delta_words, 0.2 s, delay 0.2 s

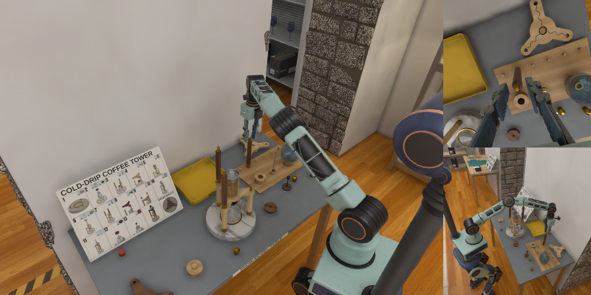R 128 885 1201, -2 100 3, 82 0 57, 36. Base. Camera 1846, 0 62 78, 100 1 0

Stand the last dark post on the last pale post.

R down 50 tipaway 0 B500500500
